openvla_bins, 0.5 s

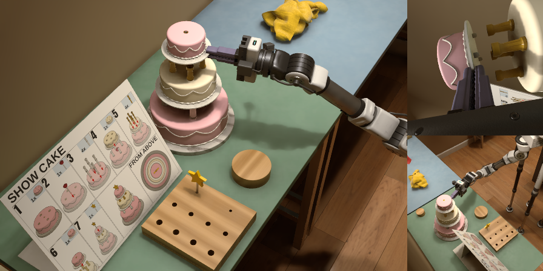R 19 -209 1424, -96 -21 17, -1 66 75, 3. Base. Camera 1199, -1 -67 -75

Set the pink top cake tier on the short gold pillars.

129 136 140 128 129 128 0 128 128 128
